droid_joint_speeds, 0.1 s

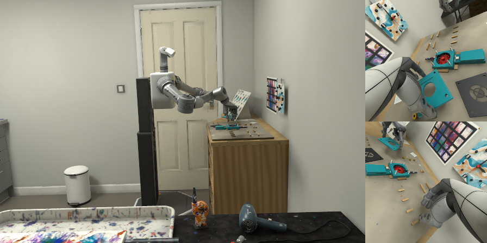R joints 33 70 -39 134 56 -62 31, 547 -246 1023, 0 0 -100, 81 59 0, 21, tips 16 32 134, 26 69 136, 7 69 136, -11 43 71. L joints 42 56 -50 124 53 -61 23, 582 152 980, 2 -1 -100, -67 74 -2, 61, tips 10 3 134, 16 -100 136, 7 -48 68, -11 -46 60. Torso joints 795. Base. Camera 313 -2492 1437, -5 98 -18, 100 4 -4

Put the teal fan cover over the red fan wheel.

[0.00, 0.00, 0.00, 0.00, 0.00, 0.00, 0.00, 0.80, 0.000, 0.000, 0.000, 0.000, 0.000, 0.000, 0.000, 0.000, 0.000, 0.000, 0.000, 0.000, 0.61, -0.49, -0.32, -0.47, 0.89, 0.05, -1.23, 0.56, 0.000, 0.000, 0.000, 0.000, 0.000, 0.000, 0.000, 0.000, 0.000, 0.000, 0.000, 0.000, 0.000, 0.000, 0.000, 0.00]
